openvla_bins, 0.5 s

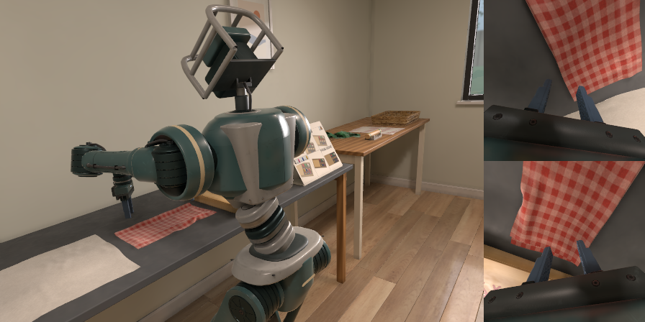R -239 159 1351, 10 96 26, -99 7 11, 44. L -442 204 1231, 11 97 21, 16 19 -97, 44. Base. Camera 1336, -8 -97 -25

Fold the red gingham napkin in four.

139 133 98 125 65 114 101 144 122 138 137 191 142 103 128 128 128
